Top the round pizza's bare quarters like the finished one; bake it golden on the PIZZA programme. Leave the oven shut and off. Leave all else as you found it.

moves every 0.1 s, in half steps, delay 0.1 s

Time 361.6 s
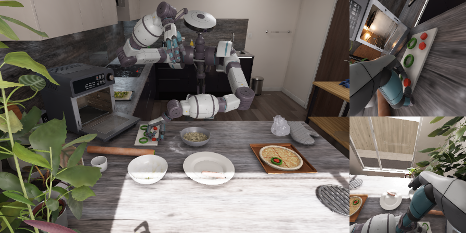C526 R506553536539592493470506405119t521486652i530630654m506630655e419570622 L467683539484594470587500452015t524467634i526417635m509446593e606624565

Li500505500
Lt499498500i500505500
Lt500501500i500501500
Lt500499499i500501499m500500498
L502496501t501498498i501502498m500501496
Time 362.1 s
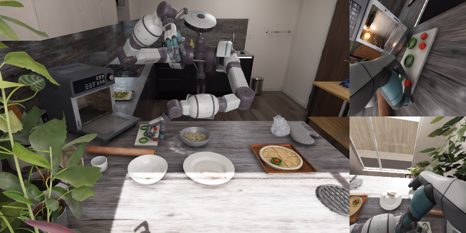C526 R506553536539592493470506405119t521486652i530630654m506630655e419570623 L467683538484594469587499452010t524465634i526423636m509446593e606623565

L504474500
L513446498500498500500t500497499i500503499m500500496
L529422493500494500500m500500496e532456488
L548414487500492500500m500500496e548452487
L575430479502488501500t500497499i500503499m500500496e573460496
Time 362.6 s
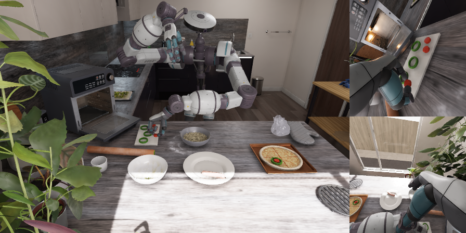C526 R506553536539592493470506405119t521486652i530630654m506630655e419570623 L470673538484594469588499453009t524464633i526423635m509446588e610618564

L598456473503484499500m500500496
L616478467503480499500
L622494463500480500500m500499497
L624502464500480500500e607490528
L621500465500480500500e603484533
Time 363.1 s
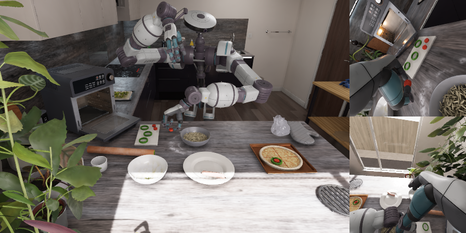C526 R506553536539592493470506405119t521486652i530630654m506630655e419570622 L500662529490594467595499469008t524463633i527424635m509445582e640612568

L621498465500480500500e598484537
L623502466501478498500e595486539
L624502464501478498500e591486542
L622500463502480501500e586484546
L622498463500480500500e583482549
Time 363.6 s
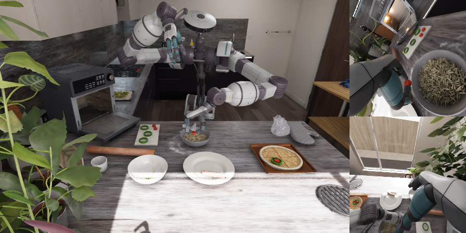C526 R506553536539592493470506405119t521486652i530630654m506630655e419570622 L533662520496594466599499488008t524463633i527424634m509445581e666607579

L623502466501480498500e575480550
L623502466501480498500e570480551
L620498462500480500500e567478552
L621502465500480500500e561480551
L623504466501478498500e557482551
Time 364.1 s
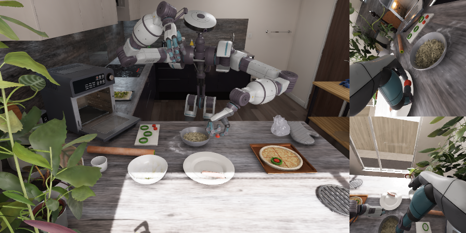C526 R506553536539592493470506405119t521486652i530630654m506630655e419570623 L565662510502594466600500506008t524463633i527424634m509445581e684602593

L623496462500478500500e553478549
L622500463500480500500e549478549
L624502464501480498500t501497500i501503500e542482545
L622496463498480499500i500503500e538480543
L623502466498478499500e533482540
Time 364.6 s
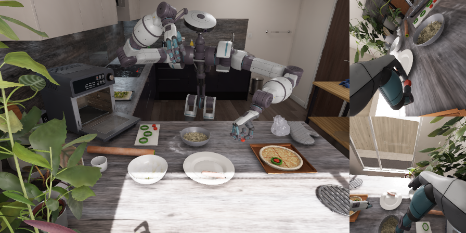C526 R506553536539592493470506405119t521486652i530630654m506630655e419570623 L595662501508594467597500523008t524463633i527425635m509445581e695598603

L621502465501478498500t500496499i500504499e528484536
L621496461500480500500e524482531
L621504465500480500500
L622502463498480499500
L619508464499480497500
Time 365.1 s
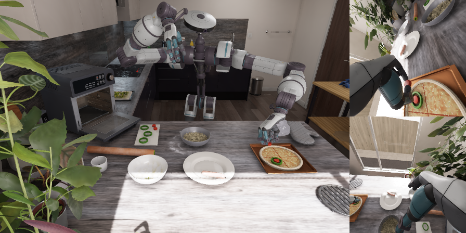C526 R506553536539592493470506405119t521486652i530630654m506630655e419570622 L631662491515594470590500543007t524463633i527425635m509445581e703593614

L609534470501482498500
L592554472500486500500
L565562480498490499500
L539556487498494499500
L519534494
